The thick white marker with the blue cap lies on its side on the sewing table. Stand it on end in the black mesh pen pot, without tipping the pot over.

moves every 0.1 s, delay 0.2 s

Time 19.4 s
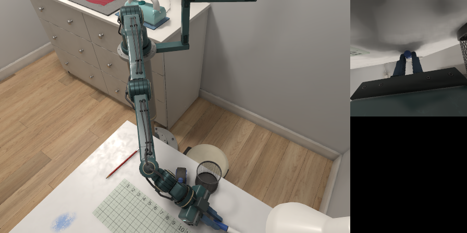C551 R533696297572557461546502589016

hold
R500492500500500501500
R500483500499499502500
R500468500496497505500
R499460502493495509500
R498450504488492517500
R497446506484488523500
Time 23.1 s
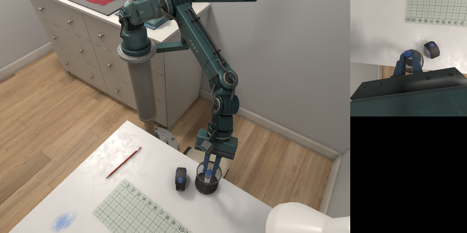C551 R525665326487591461405501532016

R500506500
hold
hold
hold
R500499500500500500525
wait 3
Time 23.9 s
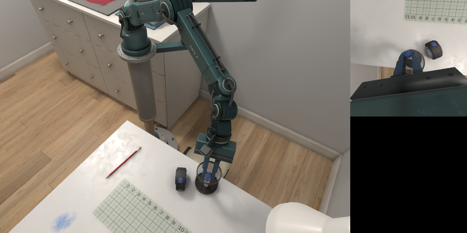C551 R525669326487591461405501532016

hold
hold
R501497502500500500514
R501490504
R502479506500500500513
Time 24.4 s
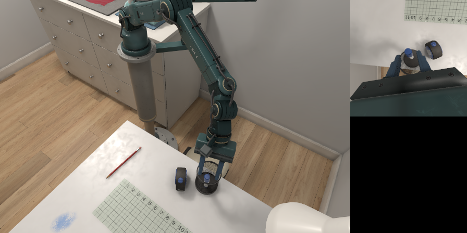C551 R525669326487591461405501532041

R502469508
R503462510500500500514
R504458512
R504456512500500500514
R503457511
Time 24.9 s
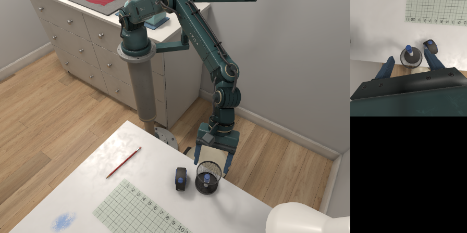C551 R526658329487591461405501532082

R502462508501500500513
R502470506
R502481504
hold
hold
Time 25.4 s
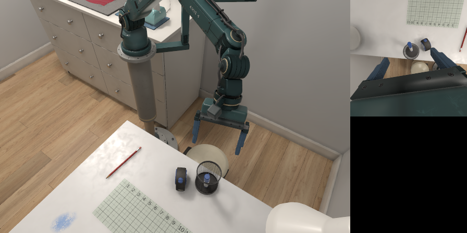C551 R527638334488591461405501532109

hold
hold
hold
hold
hold
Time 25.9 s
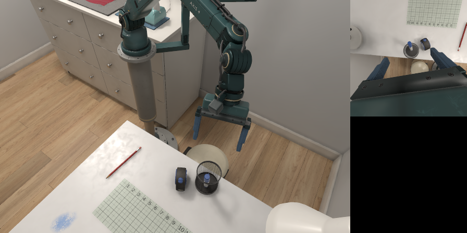C551 R527636334487591461405501532109

hold
hold
hold
hold
hold
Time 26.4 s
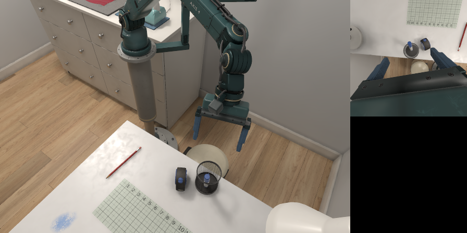C551 R527636334487591461405501532109

done
